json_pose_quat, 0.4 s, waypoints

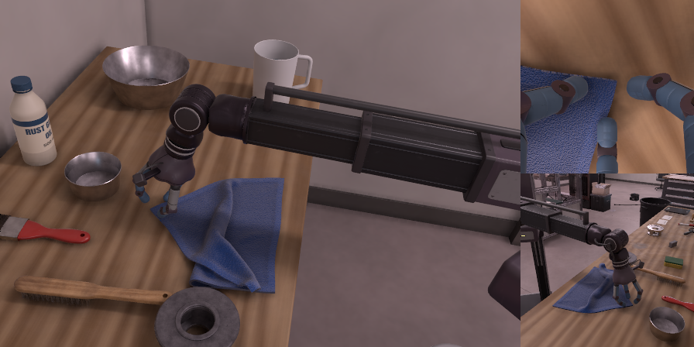R 673 576 28, 20 23 -95, 96 -22 15, 37, tips 0 -26 146, 23 13 146, -23 13 146. Camera -9 881 733, 59 -49 -64, -58 -81 8
{"arm": {"position": [0.673, 0.576, 0.028], "rotation": [0.026, -0.766, -0.625, -0.149], "gripper": 0.037, "thumb": [0.000, -0.026, 0.146], "index": [0.023, 0.013, 0.146], "middle": [-0.023, 0.013, 0.146]}}

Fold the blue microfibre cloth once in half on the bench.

{"arm": {"position": [0.674, 0.576, 0.018], "rotation": [0.006, -0.777, -0.629, -0.021], "gripper": 0.038, "thumb": [0.000, -0.027, 0.146]}}
